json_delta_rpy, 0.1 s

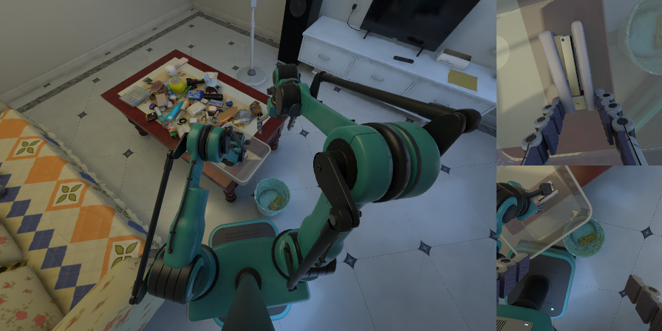R 515 -193 378, 0 0 -100, 0 -100 0, 116. L 577 -15 31, 6 5 -100, -69 -72 -7, 40. Camera 38 -10 988, 46 -7 -88, -14 -99 0

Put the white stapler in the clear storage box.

{"left": {"position": {"x": 0.2, "y": 0.4, "z": -0.2}, "rotation": {"roll": 0.2, "pitch": 0.0, "yaw": 0.0}, "grip": 0.26}}
